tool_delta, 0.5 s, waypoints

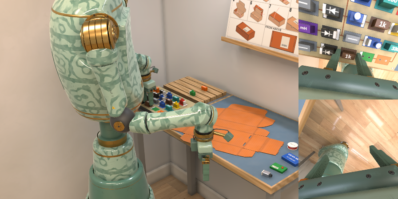R 137 869 1244, 0 100 0, -2 0 -100, 110. L -65 904 1883, 8 100 5, 59 -1 -81, 41. Base. Camera 927, -3 43 90, 100 7 0

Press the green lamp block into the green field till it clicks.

R500500500 L559515477500500500500 B500500500
